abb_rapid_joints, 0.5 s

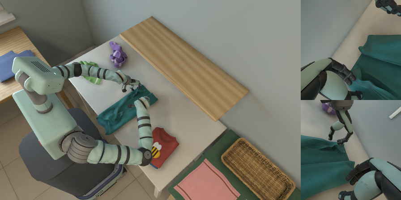R joints 48 44 -47 104 66 -75 48, 515 -113 81, -1 0 -100, 84 54 -1, 24, tips 12 21 105, 18 57 105, 3 58 105. L joints 54 28 -53 86 50 -77 67, 565 52 41, 0 0 -100, -96 29 0, 23, tips 13 -22 104, 17 -57 105, 4 -57 105. Torso joints 253. Base. Camera 101 -643 1276, 34 39 -86, 76 -65 0
T_ROB_R: MoveAbsJ [47.9,44.2,-46.9,104.0,65.7,-74.9,47.8], vmax, fine, tool0;
T_ROB_R: g_MoveTo 24.0;
T_ROB_R: Set_thumb [12.4,21.0,104.6];
T_ROB_R: Set_index [17.6,57.3,105.2];
T_ROB_R: Set_middle [3.2,57.9,105.3];
T_ROB_L: MoveAbsJ [54.0,28.2,-52.8,85.6,50.1,-76.5,66.8], vmax, fine, tool0;
T_ROB_L: g_MoveTo 23.2;
T_ROB_L: Set_thumb [12.9,-21.6,104.1];
T_ROB_L: Set_index [17.4,-57.4,105.5];
T_ROB_L: Set_middle [3.7,-57.3,105.3];
Set_torso [252.9];
Set_base [0.0,0.0,0.0];

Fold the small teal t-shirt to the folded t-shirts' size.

T_ROB_R: MoveAbsJ [52.4,36.5,-46.2,85.8,58.4,-73.2,53.4], vmax, fine, tool0;
T_ROB_R: g_MoveTo 24.2;
T_ROB_R: Set_thumb [12.4,21.4,104.1];
T_ROB_R: Set_index [17.6,57.5,105.3];
T_ROB_R: Set_middle [3.3,58.1,105.4];
T_ROB_L: MoveAbsJ [53.3,22.9,-54.0,81.8,44.9,-77.4,71.6], vmax, fine, tool0;
T_ROB_L: g_MoveTo 23.4;
T_ROB_L: Set_thumb [13.0,-21.5,104.1];
T_ROB_L: Set_index [17.1,-57.4,105.0];
T_ROB_L: Set_middle [3.7,-57.5,105.3];
Set_base [0.1,0.0,0.0];
